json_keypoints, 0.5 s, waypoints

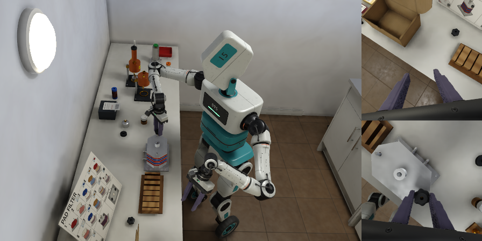R 351 -236 151, 0 0 -100, 1 -100 0, 37. L 509 301 204, 41 5 -91, 13 -99 0, 60. Base. Camera 1116 945 1553, -46 -58 -68, -82 56 7
{"right": {"points": [350.8, -235.6, 270.8, 350.5, -207.3, 150.8, 351.2, -264.0, 150.8]}, "left": {"points": [460.2, 295.1, 314.0, 514.1, 261.5, 204.6, 503.7, 341.0, 204.4]}, "base": [0.0, 0.0, 0.000]}

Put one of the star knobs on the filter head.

{"right": {"points": [353.2, -235.0, 258.8, 353.5, -225.1, 138.8, 353.7, -245.1, 138.8]}, "left": {"points": [459.9, 294.9, 314.8, 513.7, 261.3, 205.4, 503.4, 340.9, 205.2]}, "base": [0.4, 0.0, 0.000]}
